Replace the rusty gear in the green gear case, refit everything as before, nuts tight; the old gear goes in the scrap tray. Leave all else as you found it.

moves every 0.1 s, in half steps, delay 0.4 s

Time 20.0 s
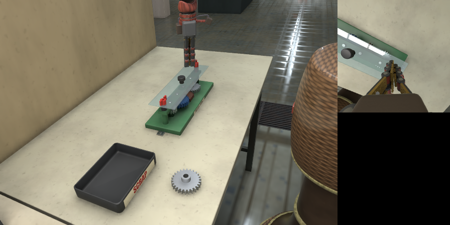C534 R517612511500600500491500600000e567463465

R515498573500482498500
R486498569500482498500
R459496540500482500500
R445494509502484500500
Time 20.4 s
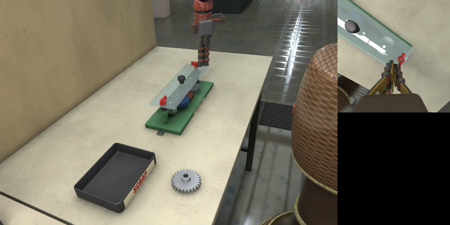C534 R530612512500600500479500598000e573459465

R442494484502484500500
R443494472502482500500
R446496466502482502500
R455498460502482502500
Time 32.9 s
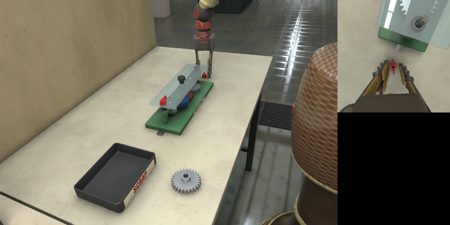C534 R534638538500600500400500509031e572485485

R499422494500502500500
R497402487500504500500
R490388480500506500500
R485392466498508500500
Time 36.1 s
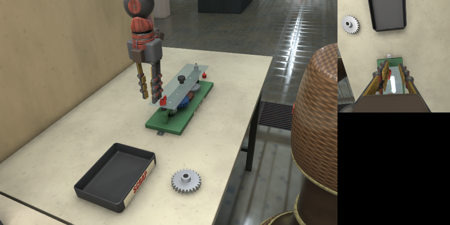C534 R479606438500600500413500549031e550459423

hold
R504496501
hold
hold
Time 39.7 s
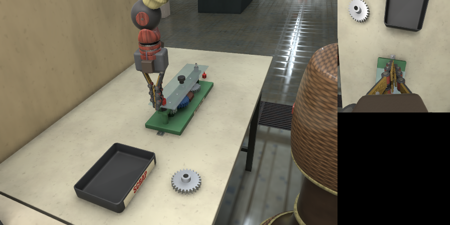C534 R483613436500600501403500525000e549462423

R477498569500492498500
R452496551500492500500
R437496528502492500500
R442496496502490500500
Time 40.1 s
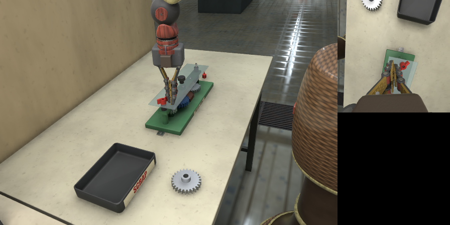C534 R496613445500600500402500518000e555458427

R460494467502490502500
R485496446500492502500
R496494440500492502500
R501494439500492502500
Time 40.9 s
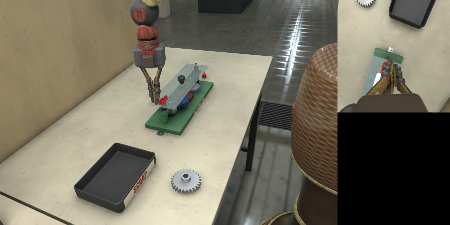C534 R481613444500600500400500506000e548463428

R571498531498492500500
R552496556500492500500
R524496572500492500500
R489496571500492500500
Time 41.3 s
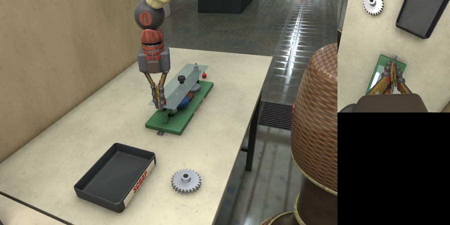C534 R485613436500600501400500501000e550461422

R463498562500492498500
R443498539502490498500
R432496510502490500500
R445496480502492502500
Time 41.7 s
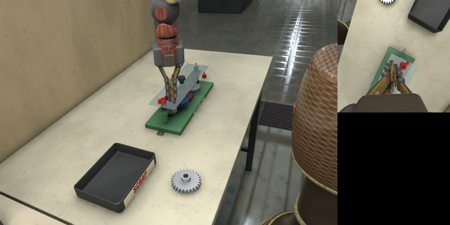C534 R496613445500600500400500495000e555458428

R470494457500492502500
R497496444500492500500
R511494439500492502500
R517494440500492502500
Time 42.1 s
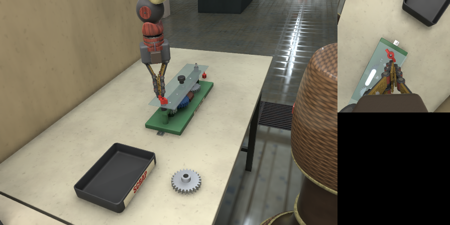C534 R483613453501600500401501488000e550463432

R522498443500492500500
R535498460500492500500
R556498487500492500500
R568498518498492500500
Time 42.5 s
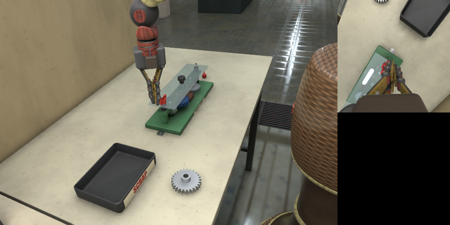C534 R481613444500600500401500483000e548463426

R562498546498492500500
R535496567498492500500
R503496574500492500500
R474498566500492498500
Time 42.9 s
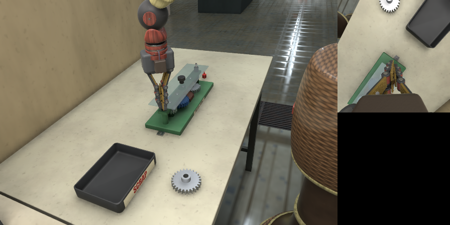C534 R489613435500600501403500476000e551460422

R451498549502490498500
R436496523502490500500
R432496492502492500500
R452494467500492500500
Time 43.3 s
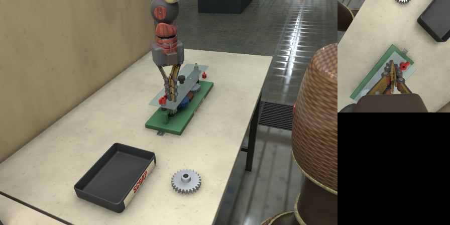C534 R494613448500600499404500471000e555459429

R482494451500492502500
R511494445500492502500
R526496444500492502500
R530496445500492502500
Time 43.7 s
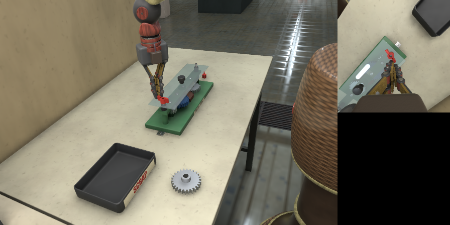C534 R481613451501600500406501465000e549464431

R533498448500492500500
R525482458500494500500
R512456474
R499448487
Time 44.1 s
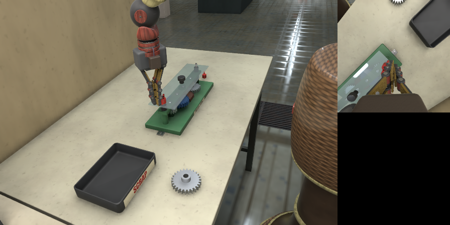C534 R483613440500600500409500459000e549463426

R499468496
hold
hold
hold
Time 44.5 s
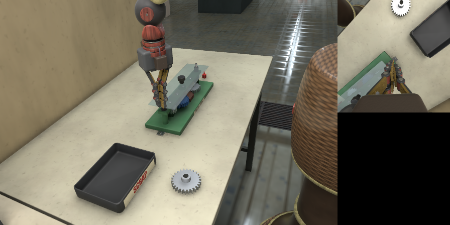C534 R486608433500600501410500456000e552458421

hold
R504494501
hold
R504496503
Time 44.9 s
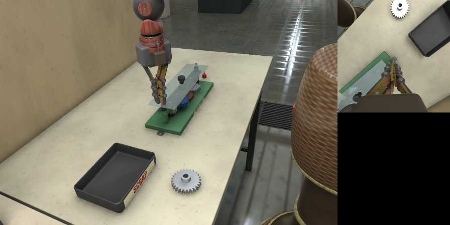C534 R486606432500600500410500456000e553457420

hold
hold
hold
R504486501500500500540
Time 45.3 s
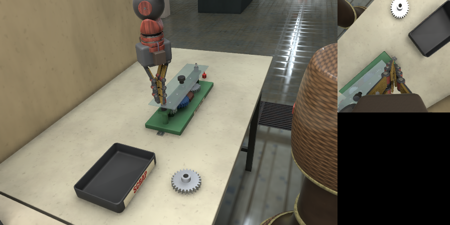C534 R486606432500600500410500456000e554456420

R504478501500502500540
R504474503500502502540
R505476505500504502540
R505480513500510500540
R506484522500516500540
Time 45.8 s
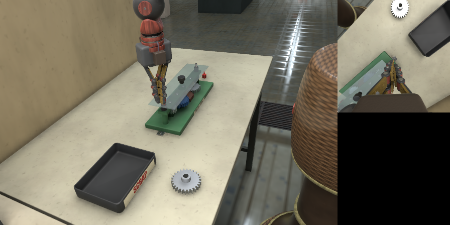C534 R486605433500600500410501456000e554456420

R506488528500518500540
R508488530500518500532
R508494528500516500500
R509502526500516500500
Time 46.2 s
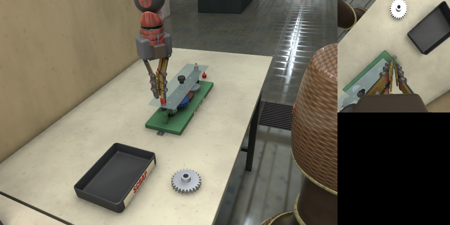C534 R486601434500600500409500459010e556454420

R507508524500516500500
R507512524500516500500
R505526517500510500500
R505542507
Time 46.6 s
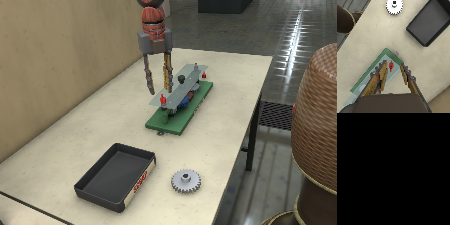C534 R487600440500600500404500471045e557453423

R504542501
R502530498
R502514498
R504506501
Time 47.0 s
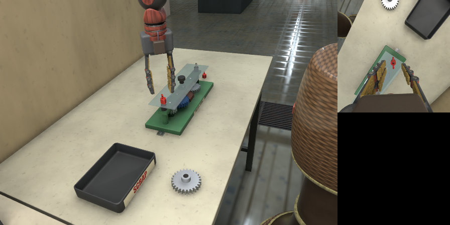C534 R488602444500600500402500480050e556455426

R504500501
hold
hold
R502498500500500500460
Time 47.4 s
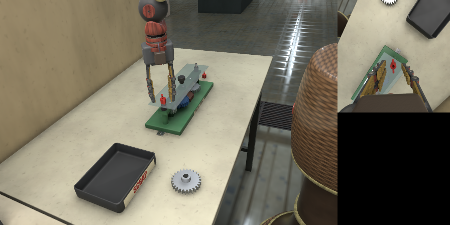C534 R488611444500600500402500481050e553460427

R504498501
hold
hold
hold
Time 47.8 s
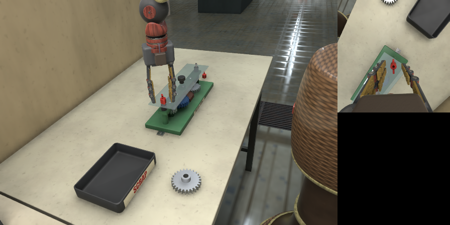C534 R488611444500600500402500481050e552460427

hold
hold
hold
hold
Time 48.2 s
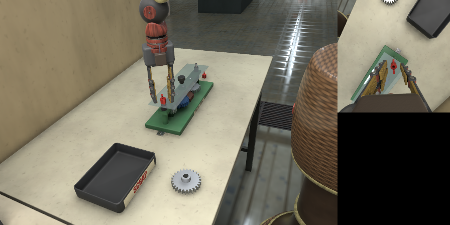C534 R488611444500600500402500481036e552460427

hold
hold
hold
hold
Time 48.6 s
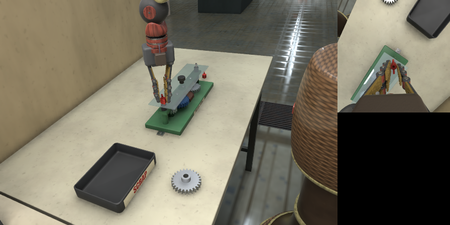C534 R488611444500600500402500481019e552460427

R504492501
R502476500
R501460496500502500500
R491452476500506500500
R480458449500510500500
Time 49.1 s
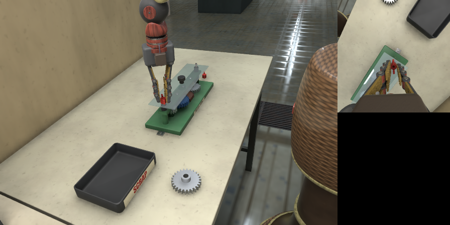C534 R488611444500600500402500481018e552460427

R469476424500514500500
R463502413500518500500
R468542420498520500500
R474574439498520502500
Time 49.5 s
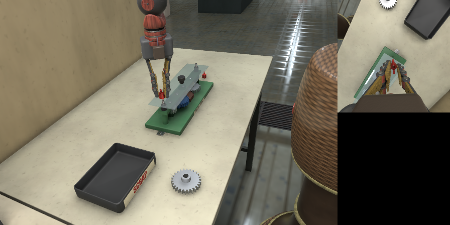C534 R487604441500600500401500484018e555456425

R487600463498520502500
R494606480500520502500
R500602490500516502500
R503586496499510504500
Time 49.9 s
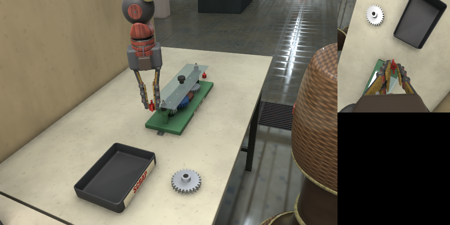C534 R479608425501600501400501496018e550459417

R504562501
R505538503
R504518503
R504510501
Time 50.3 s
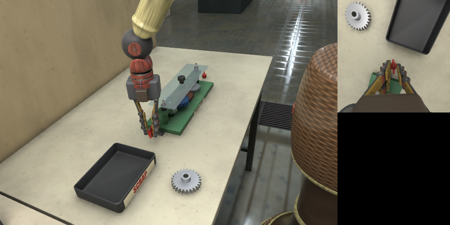C534 R477629420501600500400501508018e540473414

hold
R502500500
hold
hold
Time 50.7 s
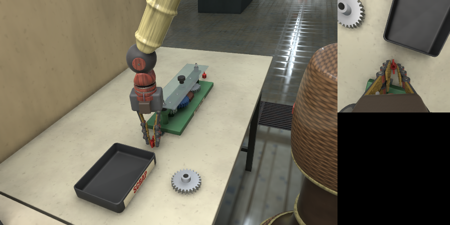C534 R478637421500600500400500509018e537480415

R502500500500500500540
R502500500500500500540
R502500500500500500540
R502500500500500500540
R502498500500500500538
Re484496501
Re483496503
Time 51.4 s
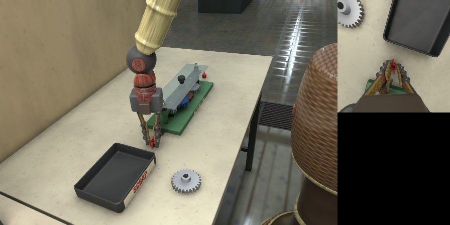C534 R478638420500600500400500509018e537481415

R504496501
hold
R504492501
R504474501
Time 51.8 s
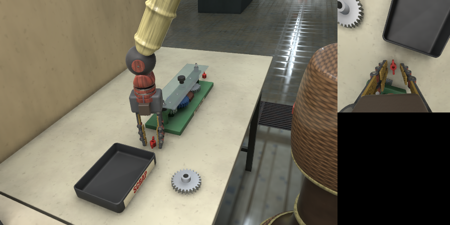C534 R477638420501600500400501509040e536481415

R504448501
R504416503500504502500
R505392507500508500500
R509380516500512500500
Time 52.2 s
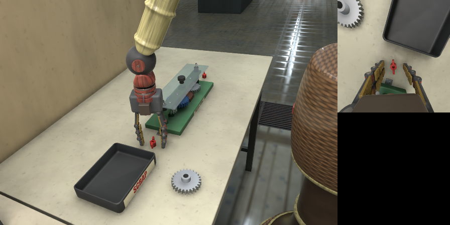C534 R477638421500600500400500509059e535480415

R513382525500514500500
R525396546500514500500
R535416569500514498500
R544450591498514498500
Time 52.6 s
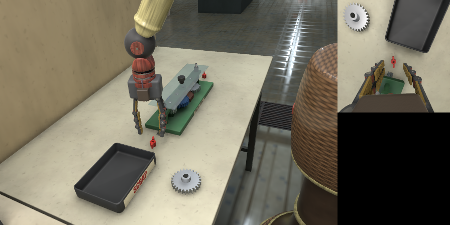C534 R478624421500600500401500512059e541469415

R550478604500516498500
R554496611500516498500
R556500612500516498500
R556500612500514500500
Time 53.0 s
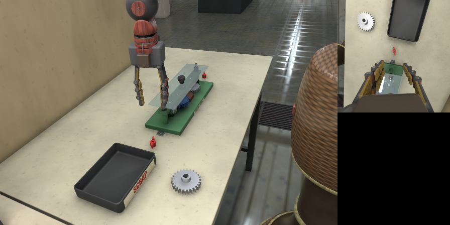C534 R481605428499600500402499520059e553455419

R557500610502514500500
R555504608502514498500
R550512602502514498500
R539524580502510498500
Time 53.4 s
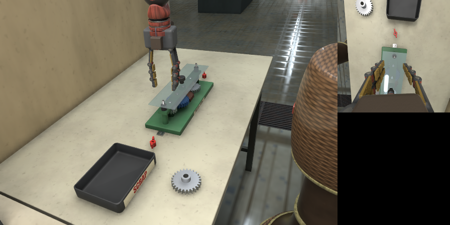C534 R492601451500600499405500532059e558452430

R526534550
R512536521
R505532505
R502520498
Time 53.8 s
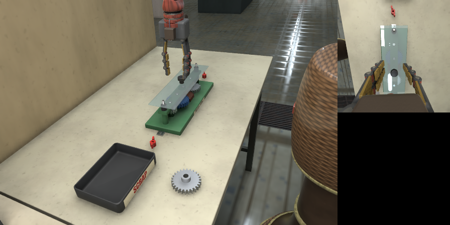C534 R502602473500600499409500541059e563453441

R504510499
R504502501
hold
hold
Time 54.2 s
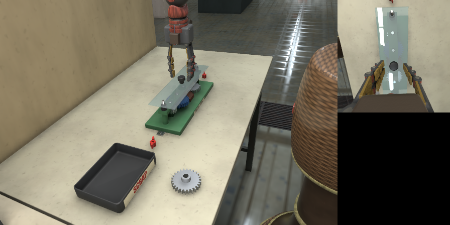C534 R505609480500600500410500543059e561457446

hold
hold
hold
R502498500
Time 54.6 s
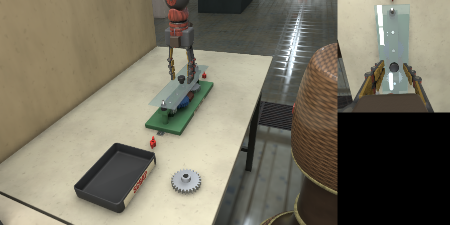C534 R506611479500600500410500543059e561458447

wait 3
R502496502500500502462
R503496505
R503496505
hold
hold
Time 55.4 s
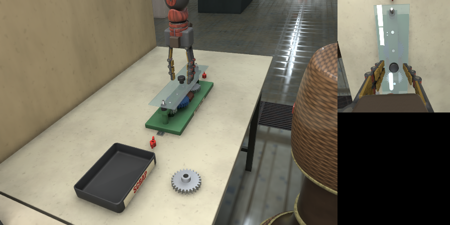C534 R505611479500600500410500543059e561458447

hold
hold
hold
hold
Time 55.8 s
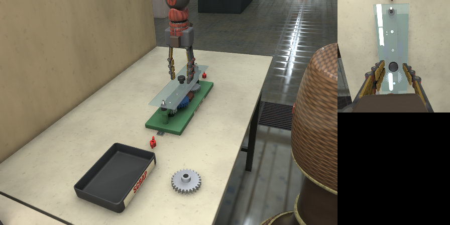C534 R505611480500600500410500543055e561458447

hold
R502496500500500500491
hold
hold
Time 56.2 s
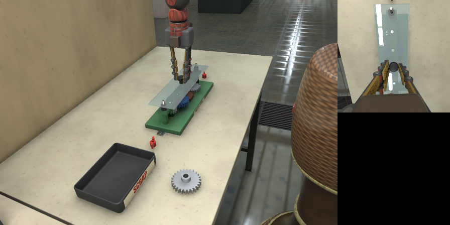C534 R505611480500600500410500543029e561458447

R504494501
R504476501
R504456501
R502436500
